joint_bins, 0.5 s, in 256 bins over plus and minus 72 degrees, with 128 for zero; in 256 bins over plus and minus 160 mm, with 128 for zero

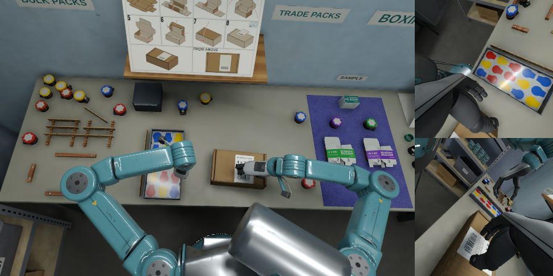R joints 82 42 -78 128 68 -62 5, 404 -47 113, 13 -3 -99, 20 98 0, 48, tips 15 16 124, 21 80 126, 4 78 125. L joints 104 52 -89 129 89 -88 -122, 442 192 163, 66 -22 -72, 68 -23 70, 50, tips 16 -14 124, 21 -80 125, 4 -80 125. Torso joints 250. Base. Camera 120 161 1095, 40 -4 -92, 1 -100 5

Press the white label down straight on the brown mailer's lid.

131 161 141 131 162 128 95 135 128 128 128 128 128 128 128 128 128 128 128 128 128 128 128 128 134 128 128 128 128 128 128 128 128 128 128 128 128 128
